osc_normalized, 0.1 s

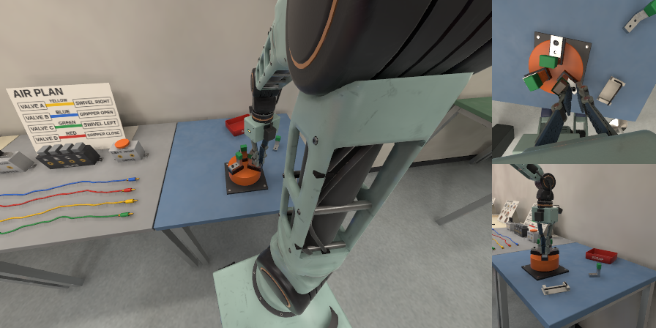R 384 -81 944, 0 0 -100, 25 -97 0, 13. Base. Camera -5 108 1390, 64 -22 -74, -33 -94 0

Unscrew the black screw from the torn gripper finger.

[0.003, 0.003, -0.001, 0.001, 0.000, 0.328, 1.00, 0.000, 0.000, 0.000]
